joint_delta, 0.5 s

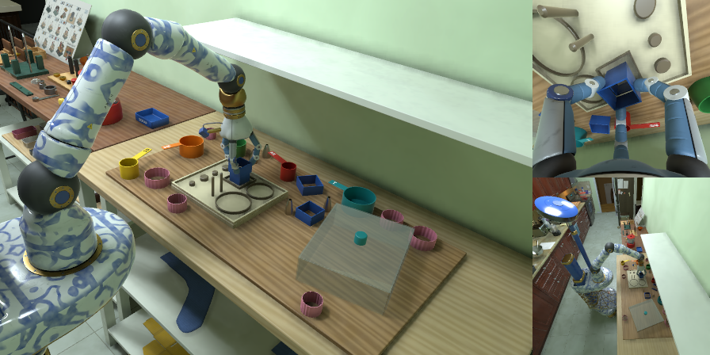R joints -1 32 0 92 -7 52 -26, 575 -20 944, 7 -10 -99, 86 51 1, 48, tips 0 -34 146, 24 14 145, -30 17 146. Torso joints 516. Base. Camera -218 -804 1585, 65 55 -52, 68 -73 6

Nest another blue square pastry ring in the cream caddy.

R498522497513498466510485t500515495i492493496m515485493 B500500500
